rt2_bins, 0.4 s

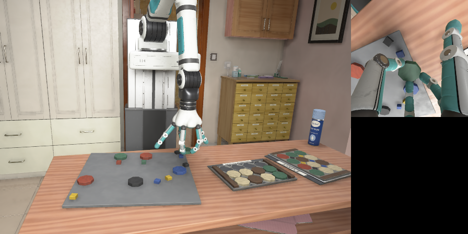R 471 109 61, 0 0 -100, 98 21 0, 42, tips 0 -29 147, 99 -33 141, 17 23 147, -17 24 147, -101 -32 139. Base. Camera 1347 -52 412, -96 13 -26, 13 99 4

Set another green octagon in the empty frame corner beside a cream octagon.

0 161 187 126 127 127 130 211 128 128 128 128 128 128 128 128 128 128 128 128 128 128 128 128 128 128
